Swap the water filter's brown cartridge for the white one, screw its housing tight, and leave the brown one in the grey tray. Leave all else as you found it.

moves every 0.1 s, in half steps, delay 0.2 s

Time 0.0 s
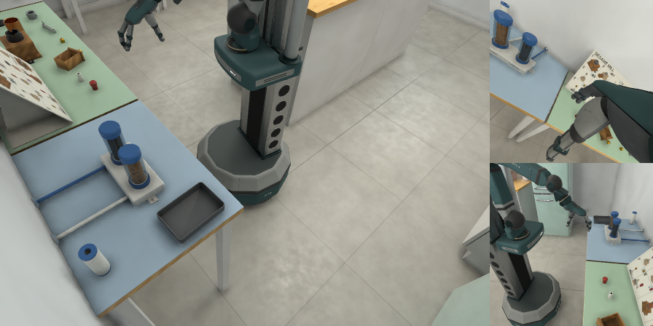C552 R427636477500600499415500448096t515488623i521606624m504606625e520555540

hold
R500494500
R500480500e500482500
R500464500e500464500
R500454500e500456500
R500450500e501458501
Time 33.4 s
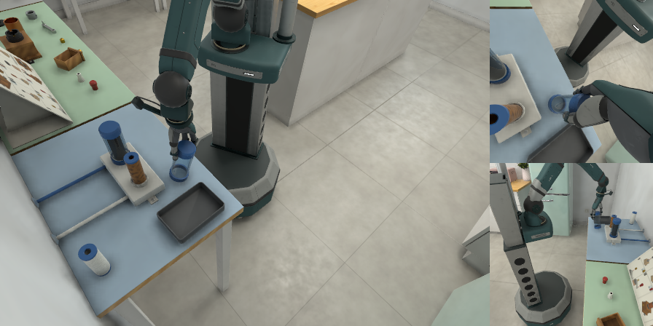C552 R463662378476587457537549579053t517548622i522614621m504618623e485555449

Rt499476505i502506497m500509497
Rt505474505i503506497m500508497
R500500500t507485501i502508495m500505498
Rt504492499i500506496m500505498
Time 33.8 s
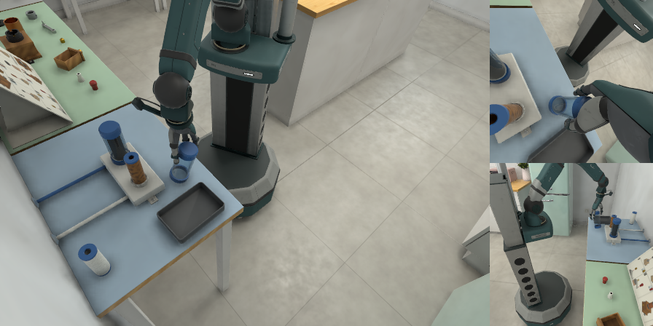C552 R463662378476587457537549579074t508534624i523618619m504629618e485555449

Rt501499498i500506496m500504498
Rt500502499i500506496m500504499
hold
Ri500505496
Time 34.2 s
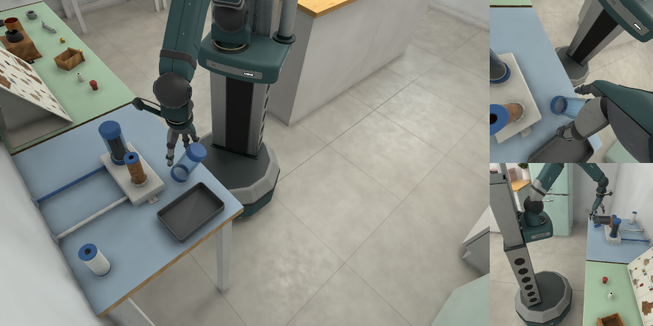C552 R463662378476587457537550579095t515519625i524623616m504636616e485555449

Ri500505496
Rt501501500i500505496
hold
hold
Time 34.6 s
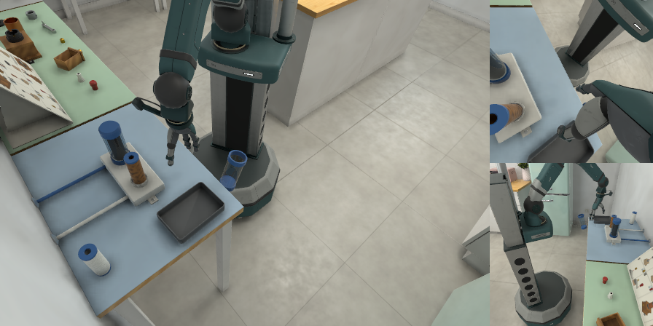C552 R463662378476587457537550579096t515521625i524627613m504638615e485555449

hold
hold
Rt499499500
R500498500
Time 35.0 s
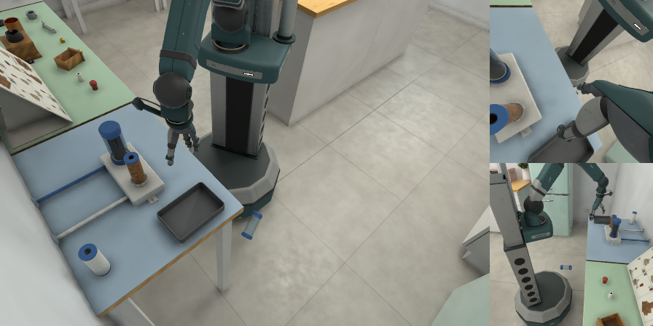C552 R463662378476587457537550579096t516522625i524631610m504638615e485555449

R500478500
R500452500t500499500
R500428500
R500414500t500499500
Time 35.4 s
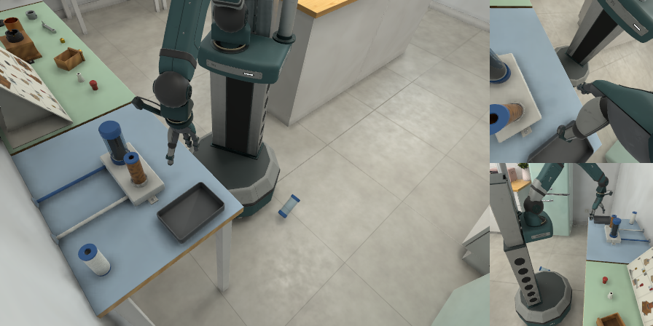C552 R463660378476587457537550579096t515522625i524631610m504638615e485554450

R500424500
R500446500
R499470499
hold
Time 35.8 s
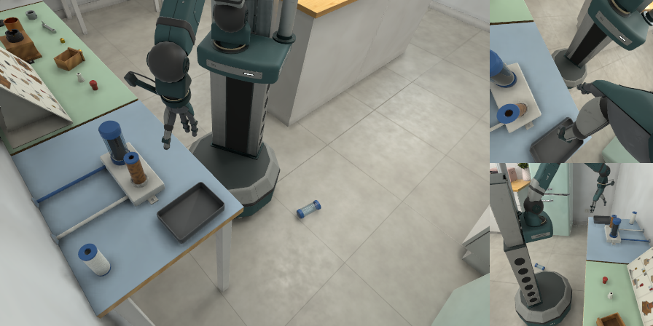C552 R463644378476587456536550579096t515521625i524631610m504638615e486550456

hold
hold
hold
hold
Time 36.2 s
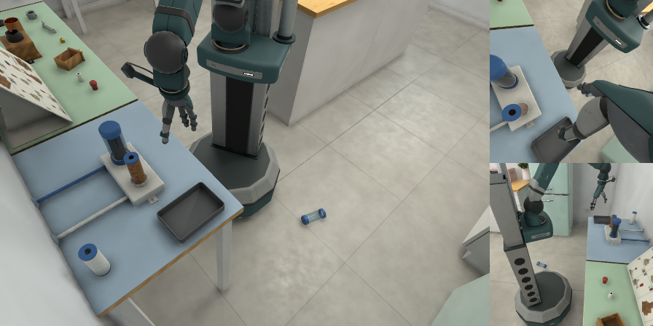C552 R463640378476587457537550579096t515521625i524631610m504638615e486549457

hold
hold
hold
hold
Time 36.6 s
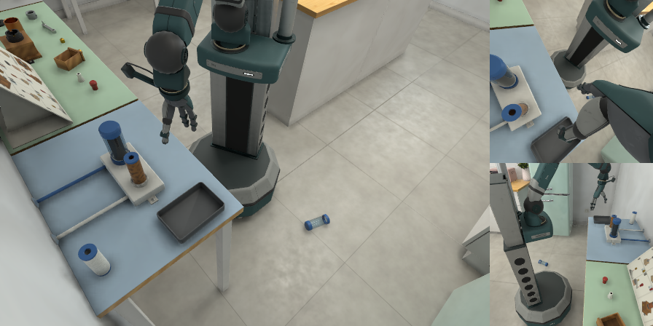C552 R463640378476587457537550579096t515521625i524631610m504638615e486549457

hold
hold
hold
hold
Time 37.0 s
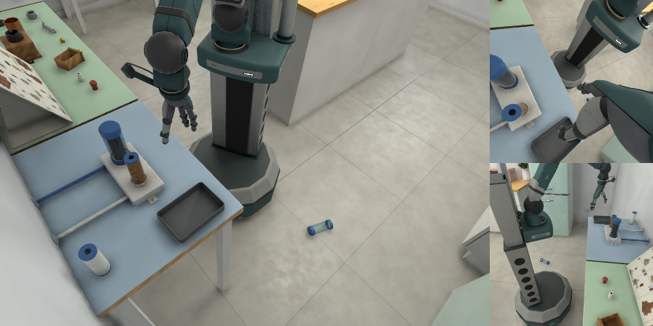C552 R463640378476587457537550579096t515521625i524631610m504638615e486549457

hold
hold
hold
hold
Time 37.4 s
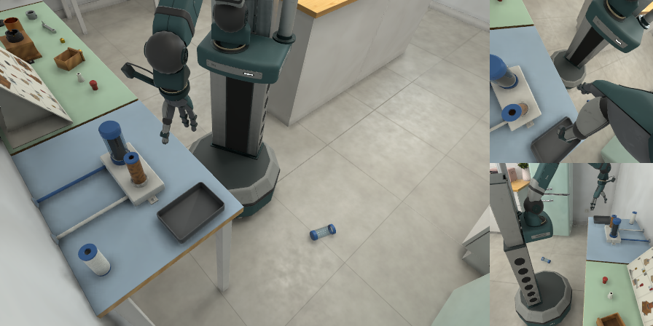C552 R463640378476587457537550579096t515521625i524631610m504638615e486549457

hold
hold
hold
hold
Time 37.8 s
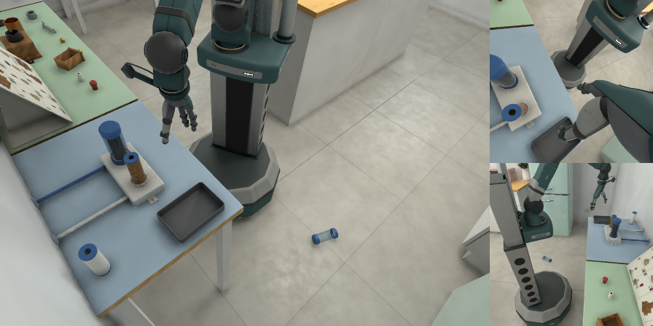C552 R463640378476587457537550579096t515521625i524631610m504638615e486549457

hold
hold
hold
hold
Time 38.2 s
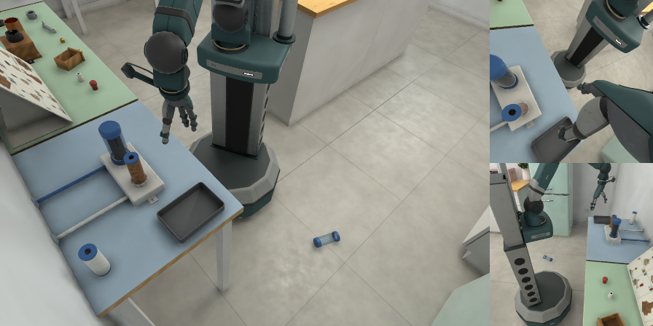C552 R463640378476587457537550579096t515521625i524631610m504638615e486549457

hold
hold
hold
hold
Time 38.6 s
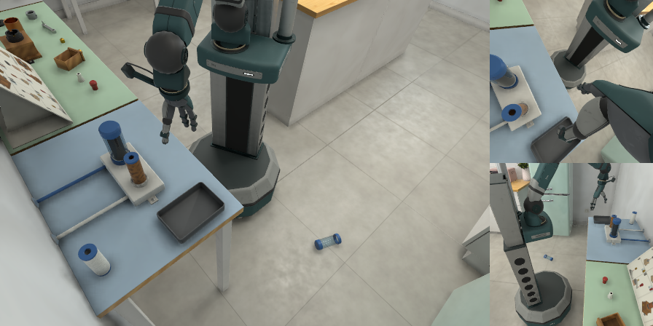C552 R463640378476587457537550579096t515521625i524631610m504638615e486549457

hold
hold
hold
hold
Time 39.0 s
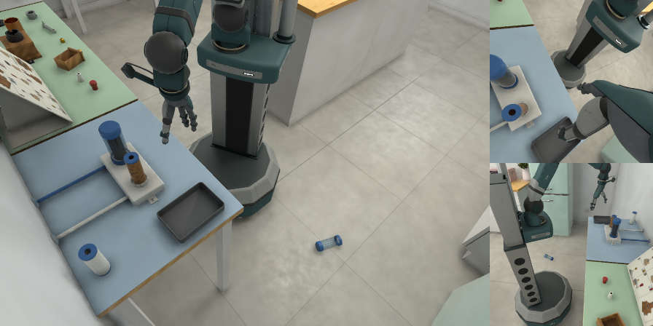C552 R463640378476587457537550579096t515521625i524631610m504638615e486549457

hold
hold
hold
R497502500494516503500t500484500i497467516m500457510
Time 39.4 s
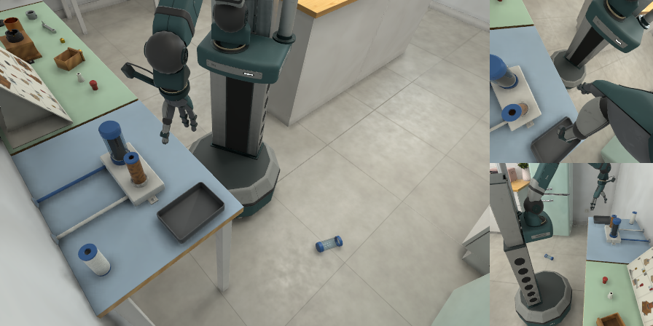C552 R463640378476587457537550579096t515521625i524631610m504638615e486549457

R493506499486534506500i497463516m500456510
R489508497476556510500
R483510497467574507500i499488501m500488500
R482514496462586504500i500501500m500501500
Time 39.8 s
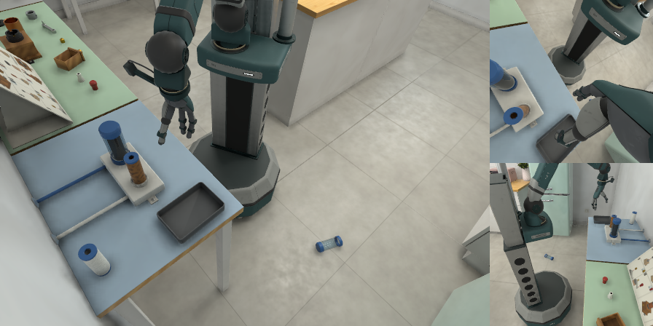C552 R462641377468584456545554571080t515510625i522606624m504604625e487548459

R480514494459588499500t501510500i500496501m500498500
R479512493459588493500t500499500i500496500m500495500
R477510492458588486500i500498499m500495500
R476508490456586482500i500499499m500497500
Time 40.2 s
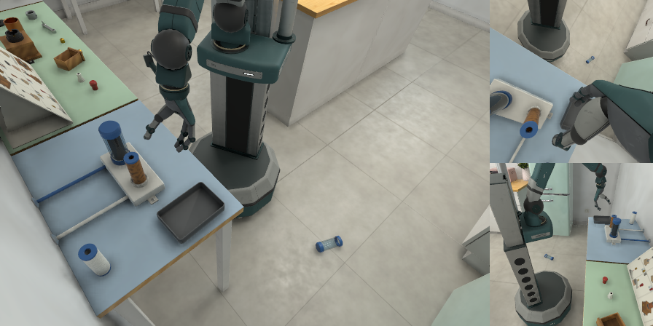C552 R457643377441572463571568518073t515507625i521595626m504595625e487545464

R475508492452586477500t500502500
R475508492450582473500t501513500i500494501m500496500
R473506493450578470500t500503500i500497500m500498500
R473506493450572468500t500495500i500499500m501500500
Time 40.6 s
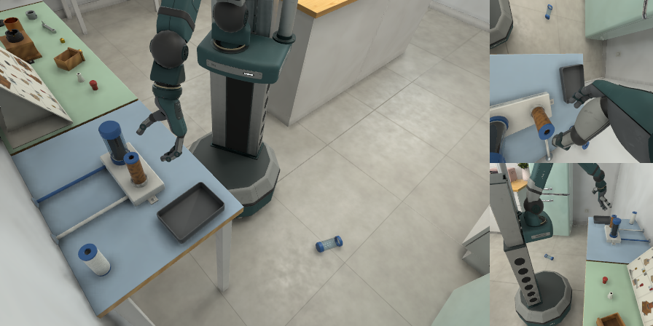C552 R451645375433572483568552449070t515505625i521591625m504590625e486544468

R473506496453564468500m500502500
R480504497466546475500i500502500
R487502499477528483500i500501500
R494502500487512493500
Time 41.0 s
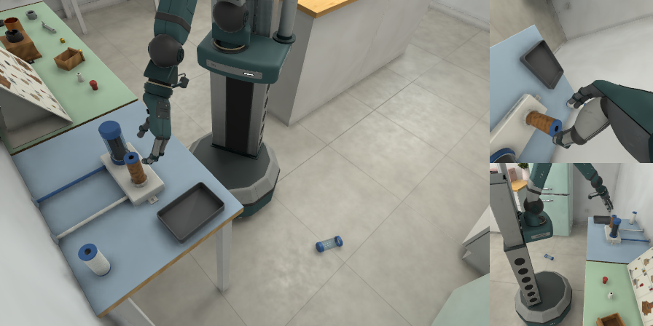C552 R446647374444582489536512407067t515506625i521588626m504589625e485543470

R499502501496504499500
hold
hold
R490516499t500502500i500496500m500495500
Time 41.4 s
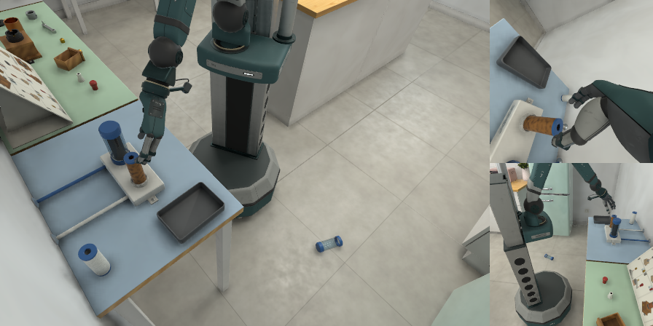C552 R444648374450585487524500403070t515504625i521589626m504590625e484543470

R479534496500502500500
R472546494500504500500i500496500m500495500
R470548496500506500500t500502500i500496500m500496500
R476540496
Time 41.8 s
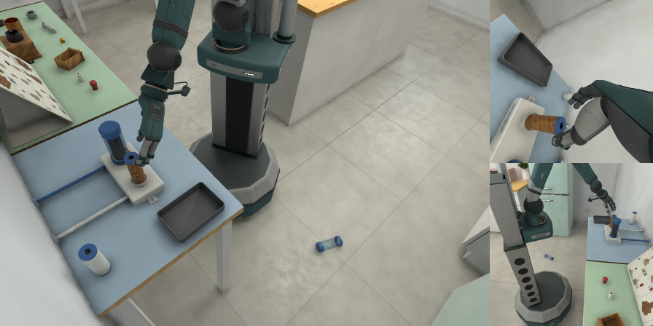C552 R442651373449585488523500403066t515505625i521586626m504586625e483544467

R483530497500502500500t500498500i500500499m500499500
R490514499500502500500t500506500i500496500m500497500
Rt500502499i500499500m500499500
R499500501m500501500
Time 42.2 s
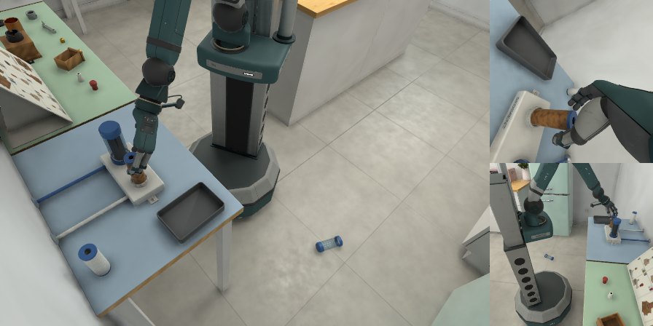C552 R437660372449585490520500402061t515507625i521583625m504583625e479549461

Rt500501500i500499500m500500499
Rt500502500i500501500m500501500
hold
Rt500506500i500494500m500495500
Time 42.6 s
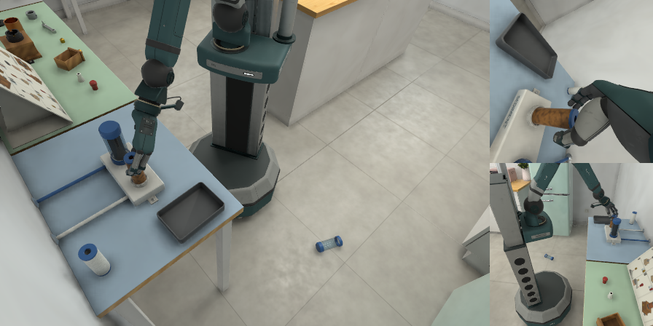C552 R436660373449585490519500402057t515510624i521581625m504582625e478549461

Rt500512500i500488500m500488500
Rt500512500i500488500m500488500
Rt500511500i500488500m500488500
Rt500510500i500495500m500495500
Rt500499500i500499500m500499500
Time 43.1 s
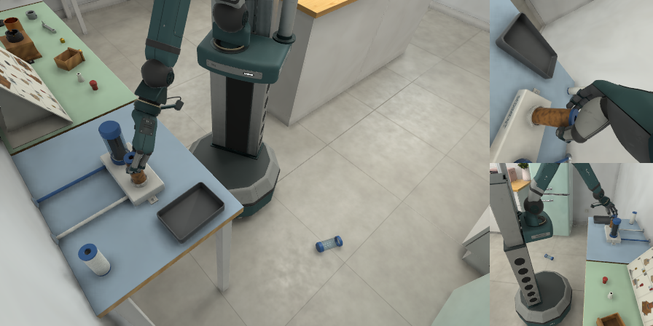C552 R436660373449585490519500402037t515520624i521571625m504572625e478549461

Rt500505498i500496498m500499499
Rt501511497i500492498m500496499
Rt501516496i499490497m500495498
hold
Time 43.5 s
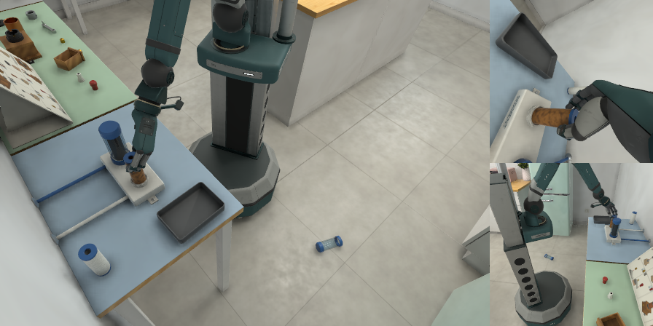C552 R437660373449585490519500402032t515521625i521569626m504569625e478549461

Rt501516496i499489497m500494498
hold
hold
R500480500
R501458499
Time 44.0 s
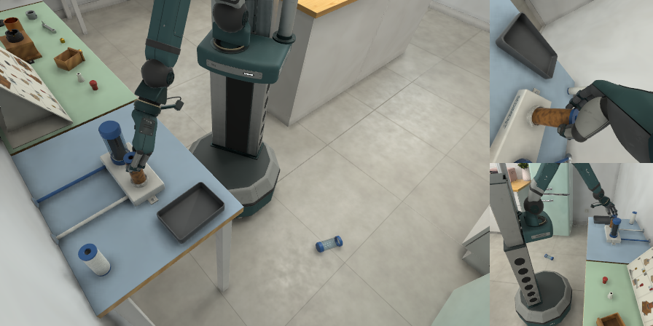C552 R437660373449585490519500402029t515523624i521568625m504568625e478549461

R514444491500498497500
R530444482500496497500
R554464469501490499500
R573486457501484499500
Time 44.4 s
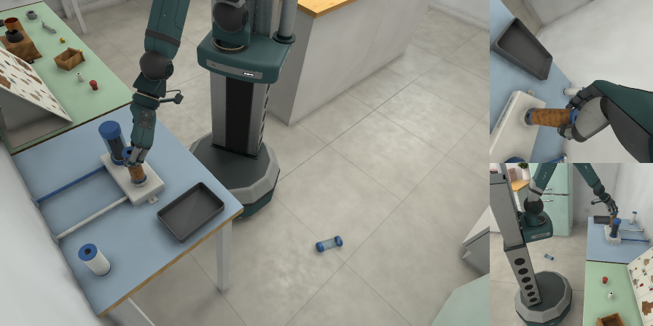C552 R438653372450586490520500402029t515523624i521568625m504568625e480546465

R585500452500482500500
R588502452500480500500
R589502453500480500500
R589502453499482499500
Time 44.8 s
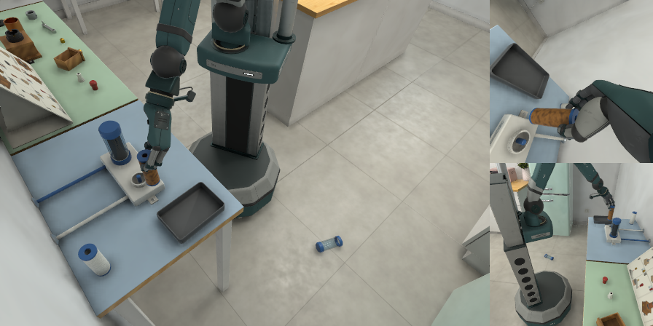C552 R452648364452586485530500405029t515523624i521568625m504568625e485546464

R583512456499484499500
R572520462500486500500
R547528476500490500500
R521530490
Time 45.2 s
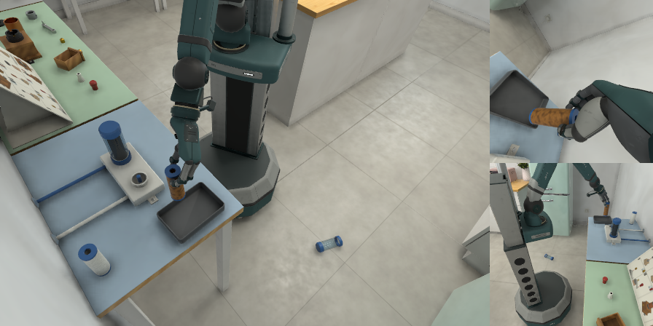C552 R470650354454586479542500409029t515523624i521568625m504568625e489548459

R507520499
hold
hold
hold
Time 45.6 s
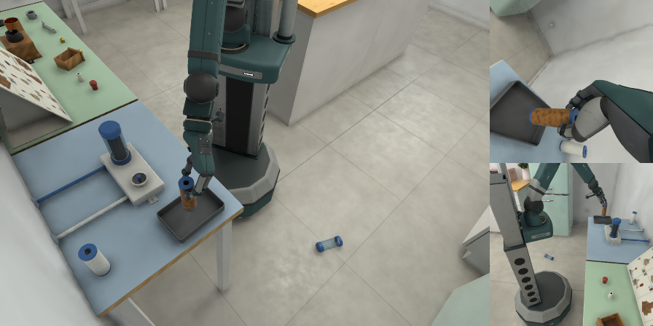C552 R476655351455586477546500411029t515523624i521568625m504568625e491551454

hold
R500518500
R499536499501502499500
R497546497
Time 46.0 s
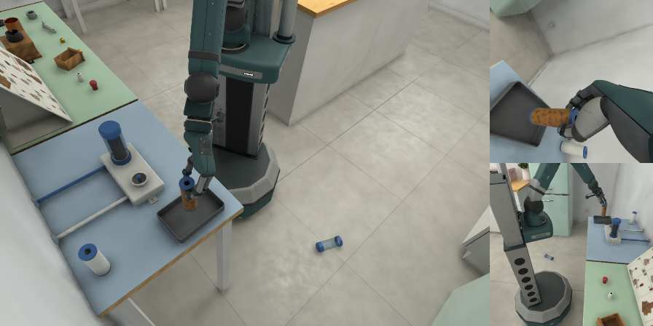C552 R476656351455586477546500411029t515523624i521568625m504568625e491551454

R499544499501502499500
R500534500
R500522500
R500510500
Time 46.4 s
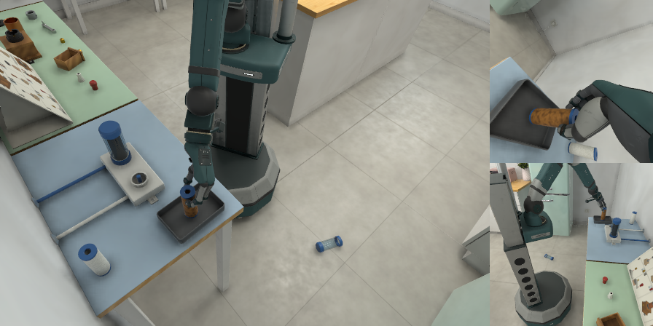C552 R476665350456587478545501411029t515523624i521568625m504568625e490555449

hold
hold
R500502500t500508499i500495499m500497499
Rt501500500i500499500m500499500
Rt500498500i500502500m500502500
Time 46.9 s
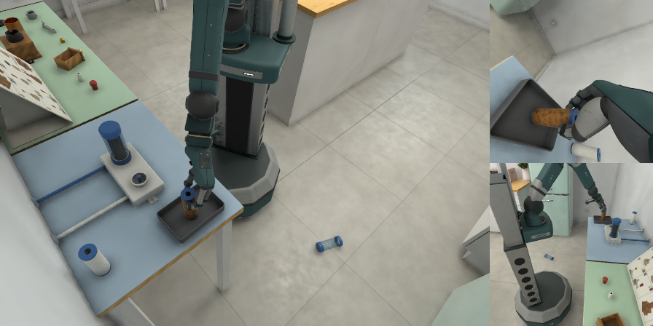C552 R476667350456587478545500411029t515523624i521568625m504568625e490556447

Rt500496500i500504500m500505500
Rt500491500i500512500m500513500
Rt500481500i500521500m500520500
Rt500486500i500517500
